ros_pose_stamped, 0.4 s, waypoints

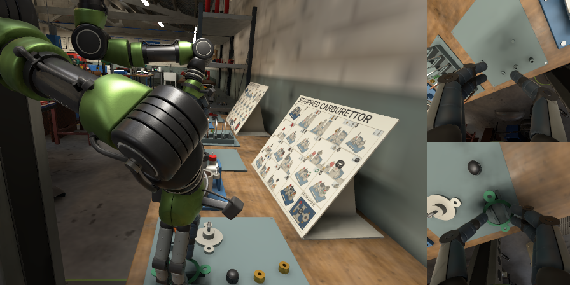R 376 -323 41, 0 0 -100, -29 -96 0, 38, tips 0 -28 145, 12 28 146, -12 28 147. L 397 238 145, 15 18 -97, -62 -75 -24, 40, tips 0 29 146, 12 -28 146, -12 -28 146. Base. Camera 388 -641 331, 8 96 -28, 100 -7 6
right_pose: {position: {x: 0.3765, y: -0.3233, z: 0.0415}, orientation: {x: 0.989, y: -0.149, z: 0.001, w: 0.001}}
right_gripper: {position: 0.0382}
right_thumb: {thumb_x: 0.0000, thumb_y: -0.0276, thumb_z: 0.1450}
right_index: {index_x: 0.0115, index_y: 0.0277, index_z: 0.1464}
right_middle: {middle_x: -0.0115, middle_y: 0.0277, middle_z: 0.1465}
left_pose: {position: {x: 0.3967, y: 0.2378, z: 0.1453}, orientation: {x: -0.935, y: 0.334, z: -0.039, w: 0.112}}
left_gripper: {position: 0.0399}
left_thumb: {thumb_x: 0.0000, thumb_y: 0.0292, thumb_z: 0.1457}
left_index: {index_x: 0.0115, index_y: -0.0277, index_z: 0.1465}
left_middle: {middle_x: -0.0115, middle_y: -0.0280, middle_z: 0.1465}
base: {forward: 0.0000, left: 0.0000, turn_left: 0.000}

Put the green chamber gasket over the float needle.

right_pose: {position: {x: 0.3782, y: -0.3137, z: 0.0526}, orientation: {x: 0.989, y: -0.149, z: 0.001, w: 0.000}}
right_gripper: {position: 0.0233}
right_thumb: {thumb_x: 0.0000, thumb_y: -0.0231, thumb_z: 0.1440}
right_index: {index_x: 0.0115, index_y: 0.0245, index_z: 0.1459}
right_middle: {middle_x: -0.0115, middle_y: 0.0243, middle_z: 0.1460}
left_pose: {position: {x: 0.3966, y: 0.2376, z: 0.1453}, orientation: {x: -0.935, y: 0.334, z: -0.040, w: 0.112}}
left_gripper: {position: 0.0402}
left_thumb: {thumb_x: 0.0000, thumb_y: 0.0295, thumb_z: 0.1458}
left_index: {index_x: 0.0115, index_y: -0.0273, index_z: 0.1463}
left_middle: {middle_x: -0.0115, middle_y: -0.0282, middle_z: 0.1465}
base: {forward: 0.0000, left: -0.0001, turn_left: 0.000}
